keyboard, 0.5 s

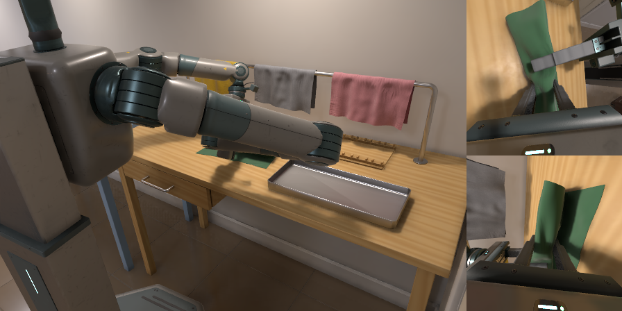R 0 576 1147, 37 50 78, -30 86 -41, 43. L -46 578 1174, -15 85 -50, -51 -50 -70, 44. Base. Camera 1419, -4 48 88, 100 8 0

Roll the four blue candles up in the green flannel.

R> r1 z17 L> x2
